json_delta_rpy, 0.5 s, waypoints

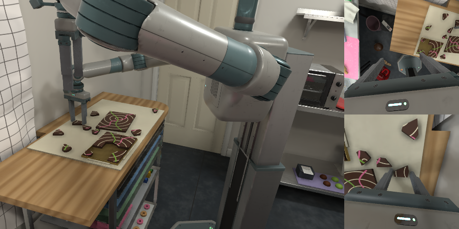R 690 -408 29, 0 0 -100, 88 -48 0, 62. L 586 104 413, 0 0 -100, 0 -100 0, 128. Base. Camera 421 842 634, -17 -90 -40, -99 14 10

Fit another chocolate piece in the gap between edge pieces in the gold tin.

{"right": {"position": {"x": 0.6, "y": 0.4, "z": -0.1}, "grip": 0.36}, "left": {"position": {"x": 0.0, "y": 0.2, "z": 0.0}, "rotation": {"roll": -0.1, "pitch": 0.0, "yaw": 0.0}}}
